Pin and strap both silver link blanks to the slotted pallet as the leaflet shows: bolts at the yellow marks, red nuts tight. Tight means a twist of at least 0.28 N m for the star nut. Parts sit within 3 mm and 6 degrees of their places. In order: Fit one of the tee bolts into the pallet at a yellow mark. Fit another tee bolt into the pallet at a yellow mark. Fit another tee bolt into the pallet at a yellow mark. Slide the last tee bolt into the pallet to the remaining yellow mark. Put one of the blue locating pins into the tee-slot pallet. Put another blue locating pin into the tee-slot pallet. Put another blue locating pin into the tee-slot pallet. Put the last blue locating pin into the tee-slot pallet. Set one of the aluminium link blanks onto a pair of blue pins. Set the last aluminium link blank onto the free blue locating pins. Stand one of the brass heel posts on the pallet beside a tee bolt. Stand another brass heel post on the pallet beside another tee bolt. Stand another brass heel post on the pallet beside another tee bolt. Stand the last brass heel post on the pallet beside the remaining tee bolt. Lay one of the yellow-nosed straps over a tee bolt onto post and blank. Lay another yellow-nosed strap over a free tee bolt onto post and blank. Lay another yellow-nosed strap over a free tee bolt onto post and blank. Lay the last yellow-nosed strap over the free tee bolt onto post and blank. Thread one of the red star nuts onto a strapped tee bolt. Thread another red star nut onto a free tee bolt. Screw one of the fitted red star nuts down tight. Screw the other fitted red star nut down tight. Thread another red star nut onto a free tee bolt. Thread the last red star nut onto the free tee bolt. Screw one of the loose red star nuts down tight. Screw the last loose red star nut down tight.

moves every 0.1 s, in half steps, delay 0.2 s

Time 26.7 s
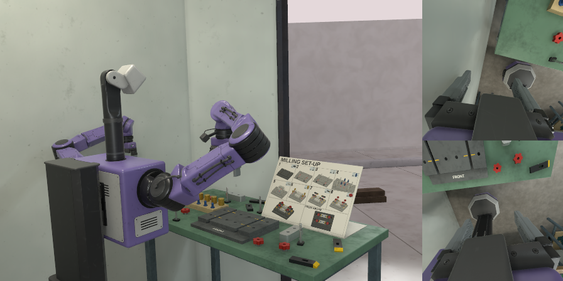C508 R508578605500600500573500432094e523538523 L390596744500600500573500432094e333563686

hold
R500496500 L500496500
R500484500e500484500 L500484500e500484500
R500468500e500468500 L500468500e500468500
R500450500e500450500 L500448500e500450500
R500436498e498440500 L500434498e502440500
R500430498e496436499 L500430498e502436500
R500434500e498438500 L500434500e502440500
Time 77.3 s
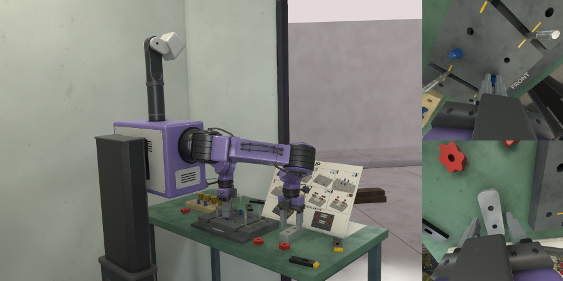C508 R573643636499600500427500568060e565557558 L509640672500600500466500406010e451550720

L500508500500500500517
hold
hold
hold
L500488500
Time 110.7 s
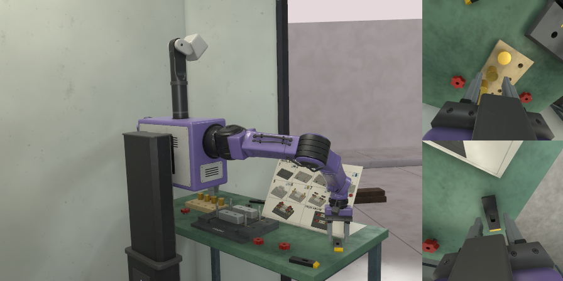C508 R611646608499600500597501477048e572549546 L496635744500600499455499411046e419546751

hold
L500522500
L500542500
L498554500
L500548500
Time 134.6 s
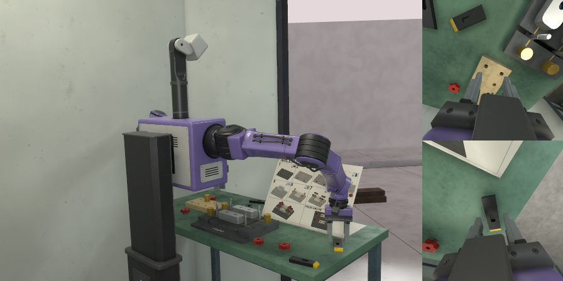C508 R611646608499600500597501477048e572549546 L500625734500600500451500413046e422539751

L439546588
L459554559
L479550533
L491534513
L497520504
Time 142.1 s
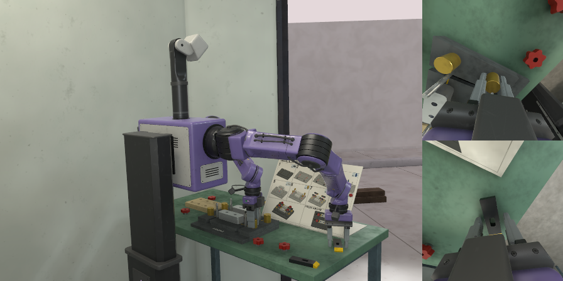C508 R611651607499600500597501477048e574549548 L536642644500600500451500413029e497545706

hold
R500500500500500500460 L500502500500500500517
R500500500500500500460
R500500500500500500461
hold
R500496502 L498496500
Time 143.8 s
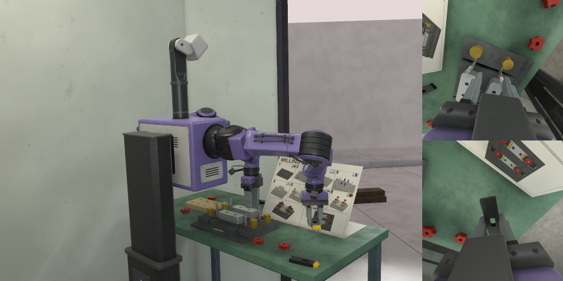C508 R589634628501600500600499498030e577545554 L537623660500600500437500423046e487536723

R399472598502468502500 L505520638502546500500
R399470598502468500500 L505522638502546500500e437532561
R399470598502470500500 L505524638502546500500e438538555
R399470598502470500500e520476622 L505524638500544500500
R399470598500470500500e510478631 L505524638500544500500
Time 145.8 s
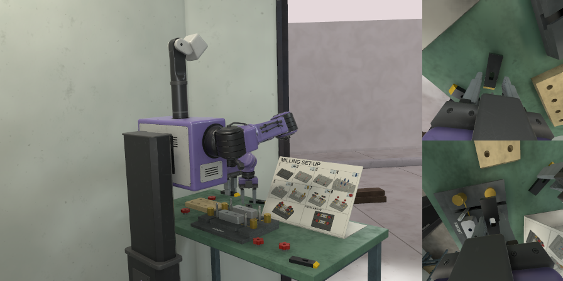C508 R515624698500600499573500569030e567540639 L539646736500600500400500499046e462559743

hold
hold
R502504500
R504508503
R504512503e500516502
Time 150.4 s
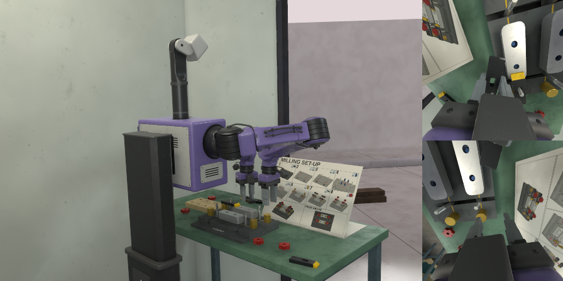C508 R560626663500600501568500574048e586542586 L534629694500600500408501462029e471544739

R558516367 L480460365498466500500
R546518362498492500500 L480462365500466500500e561458433
R533520360 L481476372500468500500e559470428
R521522357500494498500 L481494384500472500500e555488431
R509524357500494498500 L485514411500478500500
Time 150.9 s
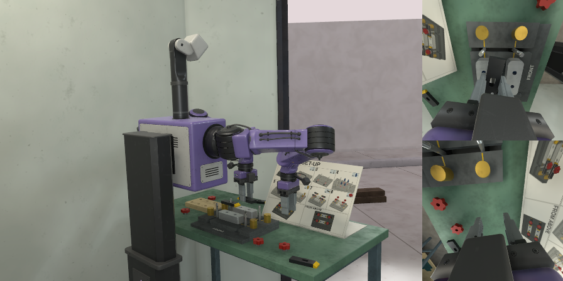C508 R574629637499600500564500577048e578546555 L531621666500600500419500441029e483535727

R499526355498494500500 L491528445
R493526356498492500500 L495528474
R490528357 L497520493498498500500
R488528357498494500500 L498510500
R486528356498494500500 L500502502
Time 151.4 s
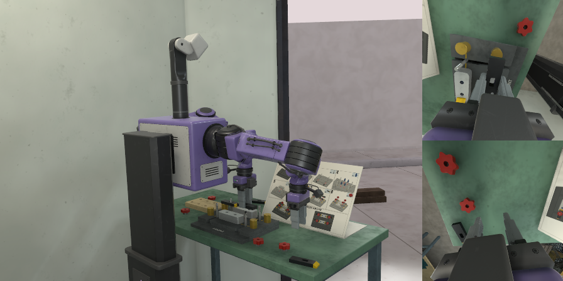C508 R575634609500600501561499580048e553553529 L529625652500600500427500432029e490537718

R487532361498494500500
R489538373
R492542400498496500500
R493544435
R497538467
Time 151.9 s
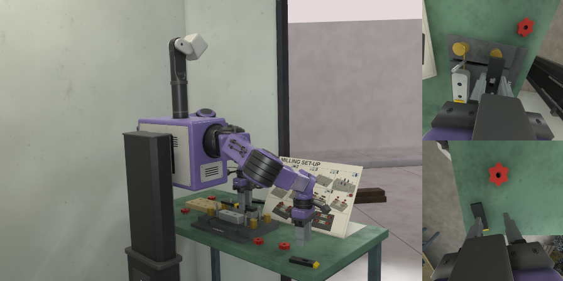C508 R573640581500600501558499582048e525555518 L529625652500600500427500431029e490537719

hold
R501512496
hold
hold
hold
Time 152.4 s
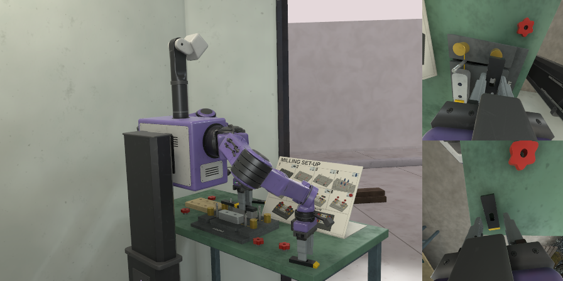C508 R573646575500600500557500582048e523555518 L529625652500600500427500431029e490537719

L498502500
L498506498
L496510497
L498512500
L498514500
L500516500
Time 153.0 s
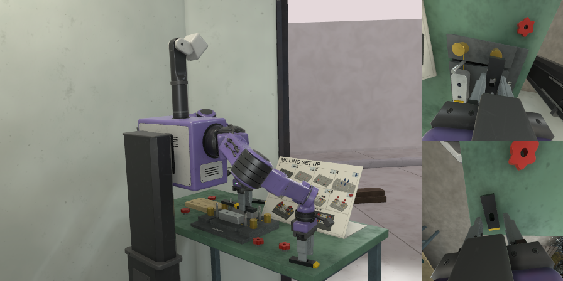C508 R573646575500600500557500582048e524555518 L528627652500600500427500431029e490538718

L500512500
L500506500
hold
hold
R496512499
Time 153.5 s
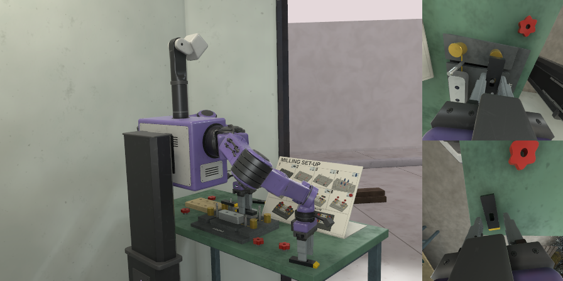C508 R573646575500600500557500582048e524555518 L528629652500600500427500431029e491539718

R494524499 L500500500
R494532499 L500518500e502516498
R498528500 L500534500e505524495
R500518500 L498536500e505524495
R500510500500500500460 L500524500500500500518e502514498
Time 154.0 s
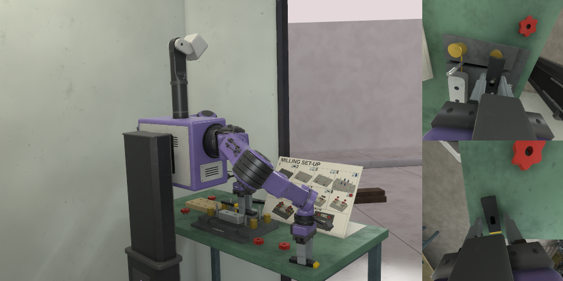C508 R572650575500600500557500582048e525556518 L528632652500600500427500431029e491541718

R498504500500500500460 Le500506502
R498500500500500500460
R500500500500500500490
R500496502500500500490 L500496502
R501482506500496500490 L500478502
R501462515500490500500 L500456508
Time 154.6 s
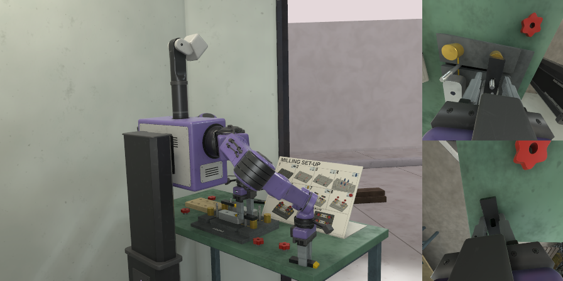C508 R572651575500600500557500582030e526556518 L528635652500600500427500431047e491543717

R501444537500474500500 L507438534498498498500e475464532
R502434560500458500500 L515434566498496498500e459468553
R504436582500436500500 L524452601496492497500e445482569
R506440593500422500500 L530478622495490497500e438498573
R506446599500412500500 L534502633495488495500e434510572
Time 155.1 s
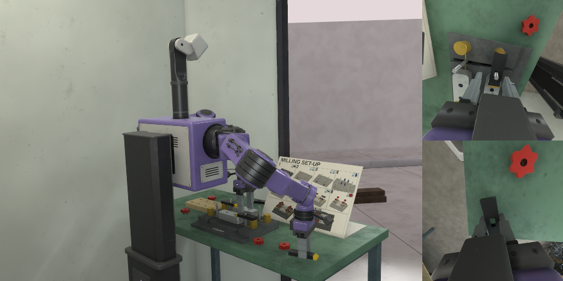C508 R573643581500600500544500590030e530554519 L530625657501600499428500431047e486537724

R508448600500408500500 L535514638495486495500e433520568
R504448601500406500500 L535520638495486495500e437526559
R502450600500406500500 L535520638495486495500e441530551
R500452602500406500500 L535522638495486493500e447530542
R495456603502408500500 L535522638495486493500e452530535
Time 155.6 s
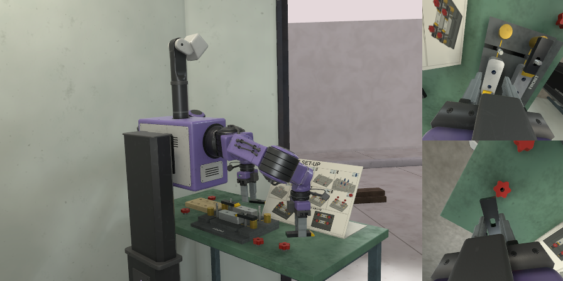C508 R574632601500600500483500599030e549553526 L537625684504600495434499425047e473540737

R489460604502408500500 L535522638495486493500e458528528
R481462602502408500500 L535522638497486493500e462530525
R475466603500406500500 L533522637497486493500e470530516
R467470602500406500500 L535522638498486491500e477530512
R461476602500406500500 L535522638496486491500e484532507
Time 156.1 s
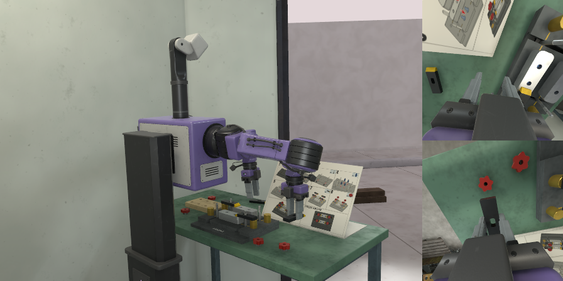C508 R572624621500600500427500568030e569549542 L544630712509599493442499419047e464547743

R455480601502408500500 L535522638496486491500e496534501
R448486598502408502500 L536524636495486493500e506538493
R442490594502408502500 L534526633497486493500e515542487
R437496591502408500500 L533536619497488493500
R435498591502408500500 L526546601499490494500
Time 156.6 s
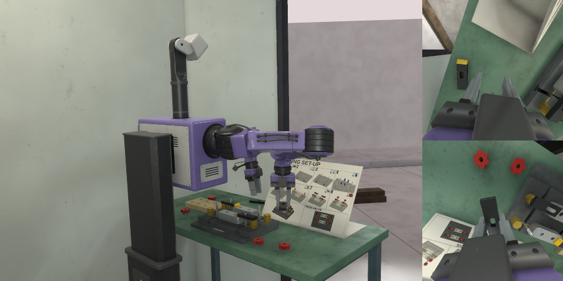C508 R563620642500600499400500509030e582543565 L551635740515598490450499413047e464554743

R433500588502410500500 L519550567
R435502587502414500500e511504618 L511546537
R442510576502428500500 L505532513
R452518564502444500500
R467526542502466502500 L502506498
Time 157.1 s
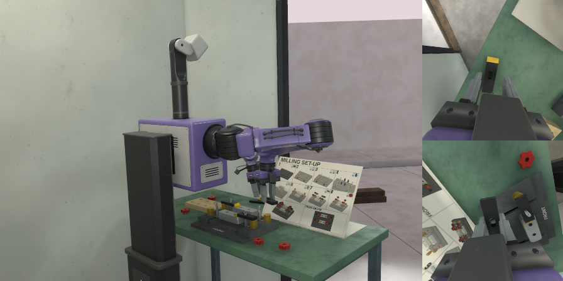C508 R550620660500600500415500448030e586542590 L555644757518598490454499411047e469562738

R482530527502482500500
R492524511
R499514504
hold
hold
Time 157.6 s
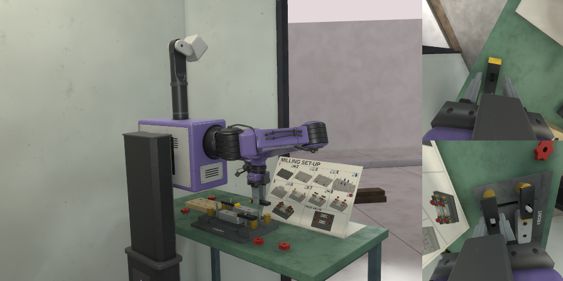C508 R545625667500600500428500431030e586545598 L555645757518598491454500411047e470563738

hold
R500502500498502500500
R500506500
R500512500
R500514500
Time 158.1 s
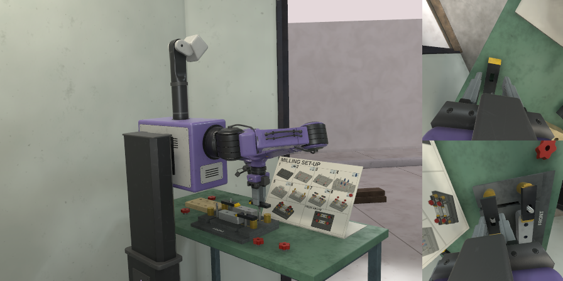C508 R545626667500600500427500431030e586545599 L555645757518598491454500411047e470563738

R500516500
R500516500
hold
hold
hold
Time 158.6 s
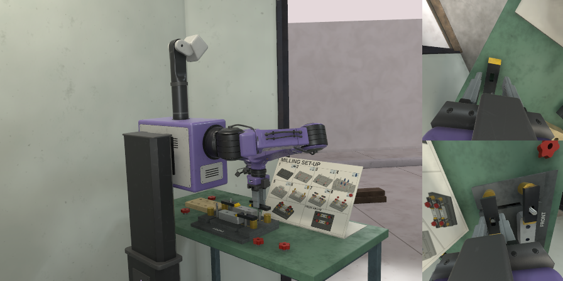C508 R545629667500600500427500432030e586547600 L555645757518598491454500411047e470563738

hold
L500512500
R500502498 L500524500
R500518498 L500532500
R500534500e500526500 L502528500
R498534500 L502520500
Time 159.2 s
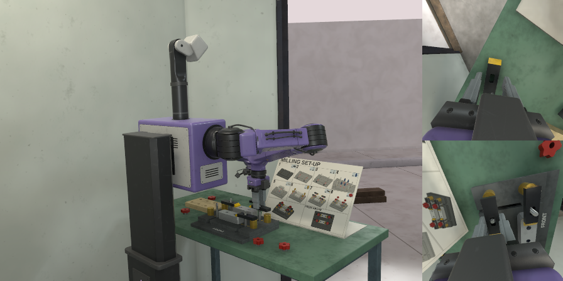C508 R545630667500600500427500432030e586547600 L555648757518598490454500411047e471564737

R498524500502500500518 L500512500500500500460
L500504500500500500460
R500512500 L500502502500500500460
L500502502500500500490
R502496500 L500498500500502500490
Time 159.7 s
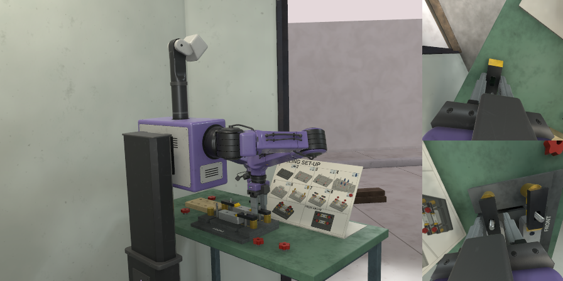C508 R545635667500600500427500432048e586551600 L555650757518598490454500411029e472566735

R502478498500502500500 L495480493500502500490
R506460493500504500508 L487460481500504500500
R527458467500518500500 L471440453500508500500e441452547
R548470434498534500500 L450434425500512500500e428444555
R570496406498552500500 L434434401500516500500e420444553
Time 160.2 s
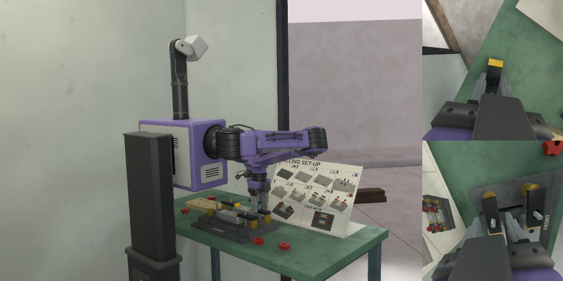C508 R546631666500600500425500434056e586548597 L554646755518598490453500412029e468562739

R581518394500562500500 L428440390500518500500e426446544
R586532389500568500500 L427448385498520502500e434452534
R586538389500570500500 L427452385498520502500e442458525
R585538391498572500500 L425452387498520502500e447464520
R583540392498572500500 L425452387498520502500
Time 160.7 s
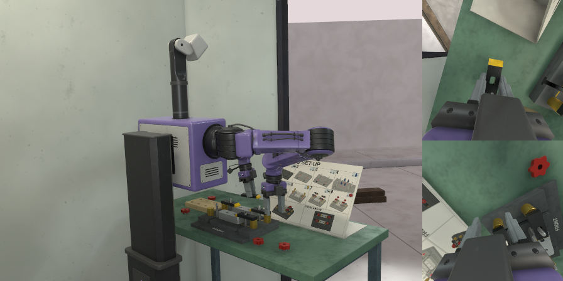C508 R562633647500600501405500469056e584548571 L541635734517598489443501418029e453552748

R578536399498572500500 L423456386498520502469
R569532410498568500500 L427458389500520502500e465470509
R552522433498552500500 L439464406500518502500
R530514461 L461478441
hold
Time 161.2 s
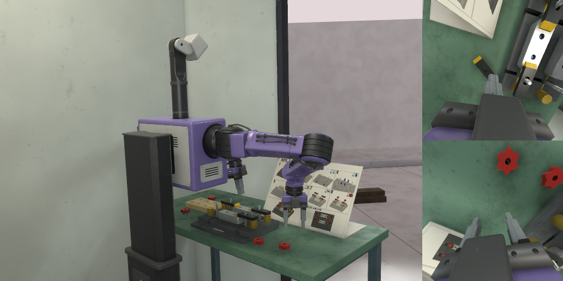C508 R577640627499600500401499517056e576550551 L526626711516598487432501426000e445545750

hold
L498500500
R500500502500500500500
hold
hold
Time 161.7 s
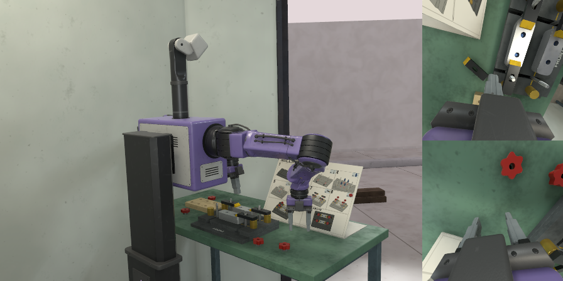C508 R579641625500600500402500522056e575550550 L524625708515598486430500428000e444544750

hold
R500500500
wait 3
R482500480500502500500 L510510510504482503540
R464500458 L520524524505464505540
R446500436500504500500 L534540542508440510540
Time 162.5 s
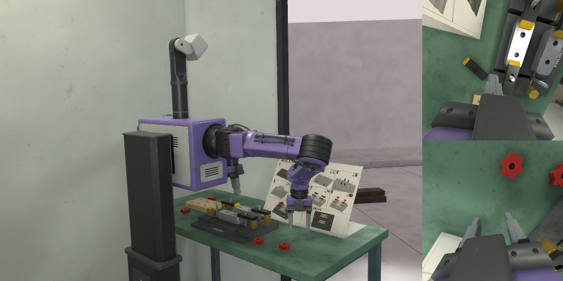C508 R578641625500600500402500522056e574550549 L524625708515598486431500427003e445544750

R437500426500506500500 L545552552507426514514e558512483
R444502434 L551560559507416516500
R457502449500504500500 L553562562507414518500
R475502472 L547558559505412517500
R488500487 L541550551505416517500e566518468
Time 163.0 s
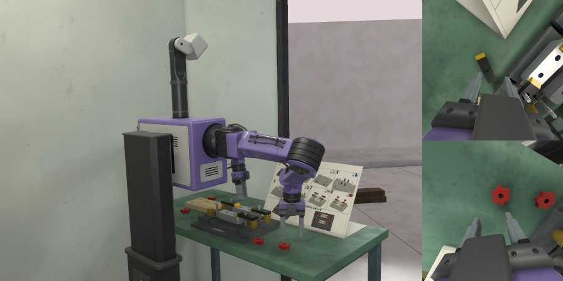C508 R568641612500600500403500525056e563551536 L533635718509600497474499403048e456545747

L531538539502430513500e548516475
L521526527502450509500e532518482
L511514515501472504500
hold
hold
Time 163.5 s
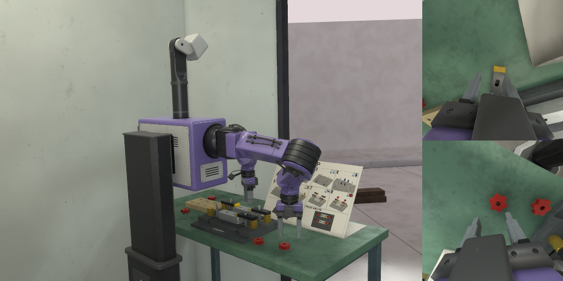C508 R566641610500600500403500525056e561551534 L539643726500600500519500402048e466549742

hold
B499500500
B491500500
R500500500 B480500500
B474500500
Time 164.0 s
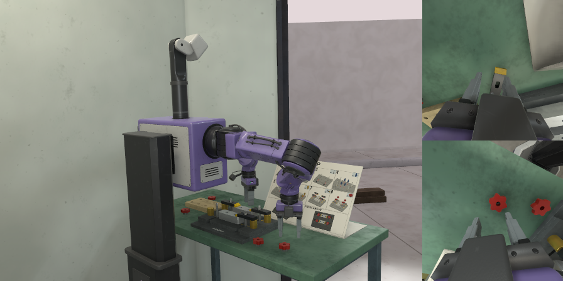C508 R566641610500600500403500525056e560551533 L539643726500600500521500402048e466549741

B479500500
hold
hold
L509508508498500502500
L505506505
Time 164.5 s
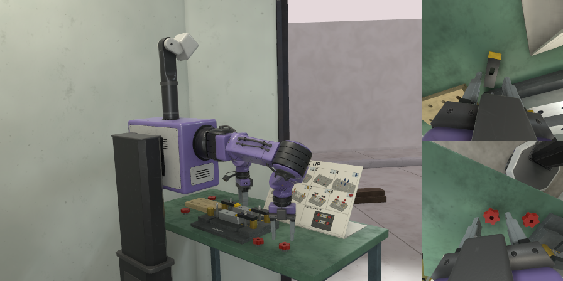C508 R559641604500600500403500525056e554551528 L532642719501600501521501402048e460549736

hold
hold
hold
hold
hold
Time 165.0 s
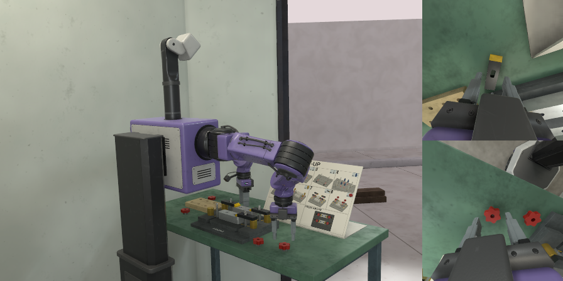C508 R560641604500600500403500525056e555551528 L532643720500600500521500402048e460549736

hold
hold
hold
hold
R500512500 L500510500
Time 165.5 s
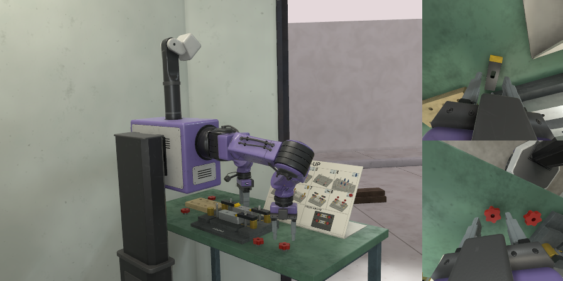C508 R560641604500600500403500525056e555551528 L533643720500600500521500402048e460549736

R498520500 L498518498
R496522497 L496520497
R498514500
hold
hold
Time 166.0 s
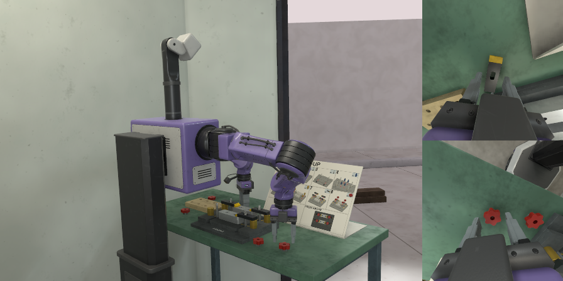C508 R560644604500600500403500525056e556552529 L533645720500600500521500402048e461550736

hold
R500516500 L500514500
R502530502 L500528500
R502538502 L500536500
R502534502 L500532500
R502522500 L500520500
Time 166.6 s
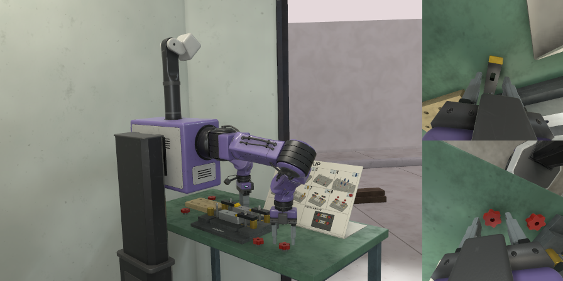C508 R560647604500600500403500525056e558552531 L532648720500600500521500402048e461552735

R498512500500500500460 L498512500500500500460
R498504500500500500460 L500504500500500500460
R500502500500500500462 L500502500500500500464
R500502500
R500498502 L500496500
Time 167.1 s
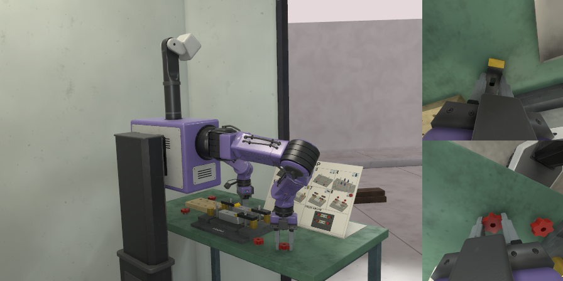C508 R560651605500600500403500525038e560552533 L532652720500600500521500402029e462553734

R498480510500498500500 L498476498500504500500e488490508
R495458524500496500500 L497448495500510500500e485474511
R487438554500488500500 L487412485500526500500e471452521
R477430585500480500500 L473388472500540500500e465440521
R471434611500474500500 L456384454500552500500
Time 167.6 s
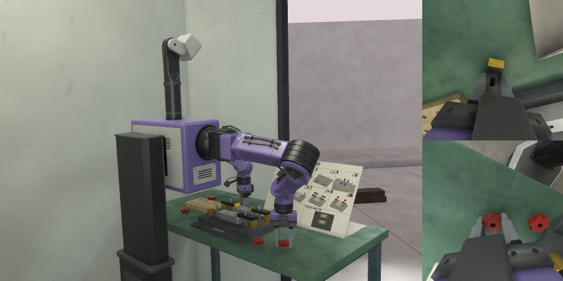C508 R560646608500600500403500523038e560552533 L532645719500600500516500401029e460550736

R471440623500472500500 L443390439500558502500
R470446627500472500500e575480634 L432404425500562502500
R468448628502470500500e563480633 L423418415500562502500
R468446628502470500500 L415430407500562502500
R466446628502470500500 L412440403500562502500e466466507
